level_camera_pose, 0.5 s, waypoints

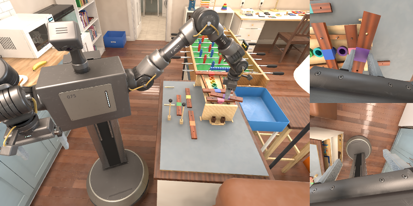R -357 485 305, 0 100 0, -95 0 -33, 110. L 434 647 786, 0 100 -1, -34 -1 -94, 33. Base. Camera 866, 0 67 74, 100 0 0
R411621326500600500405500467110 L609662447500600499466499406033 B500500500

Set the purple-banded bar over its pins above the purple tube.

L606663464500600500493500400025
